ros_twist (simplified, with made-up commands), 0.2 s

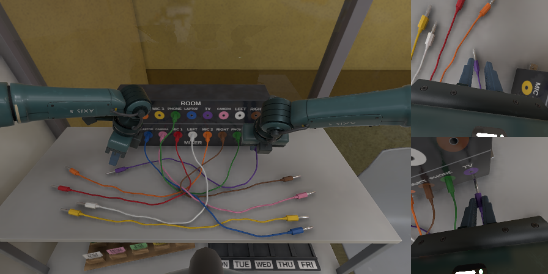R 547 -153 865, 48 -4 -87, -7 -100 1, 13. L 506 261 861, -1 48 -88, 100 2 0, 23. Base. Head 0 41. Camera 114 0 1283, 75 0 -66, 0 -100 0

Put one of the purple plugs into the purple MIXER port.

right_twist: {linear: {x: 0.018, y: 0.006, z: -0.013}, angular: {x: 0.01, y: 0.00, z: 0.24}}
right_gripper: {position: 0.000}
left_twist: {linear: {x: -0.006, y: 0.015, z: -0.039}, angular: {x: -0.01, y: 0.01, z: 0.34}}
left_gripper: {position: 0.023}
cmd_vel: {linear: {x: 0.000, y: 0.000}, angular: {z: 0.00}}
head: {pan: 0.00, tilt: 0.00}
